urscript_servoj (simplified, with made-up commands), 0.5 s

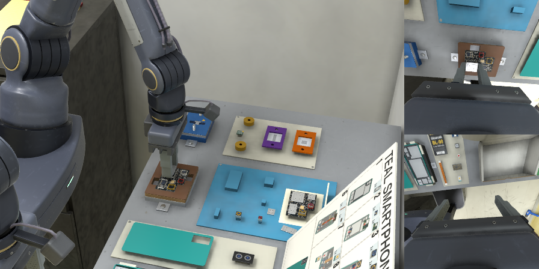R joints -6 -1 -25 100 -20 74 -15, 347 -394 229, 0 0 -100, 0 -100 0, 110. L joints -26 31 -15 122 -21 34 33, 366 136 38, 0 0 -100, 3 -100 0, 27. Torso joints 522. Base. Camera 711 -809 879, -22 76 -60, 96 28 0
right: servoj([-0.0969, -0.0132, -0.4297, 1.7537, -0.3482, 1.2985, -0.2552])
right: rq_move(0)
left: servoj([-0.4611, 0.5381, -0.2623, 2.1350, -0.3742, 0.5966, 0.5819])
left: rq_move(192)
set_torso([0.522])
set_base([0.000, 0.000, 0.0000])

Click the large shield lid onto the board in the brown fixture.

left: servoj([-0.4571, 0.5565, -0.2642, 2.1339, -0.3759, 0.5800, 0.5835])
left: rq_move(169)
set_base([0.000, 0.000, -0.0004])
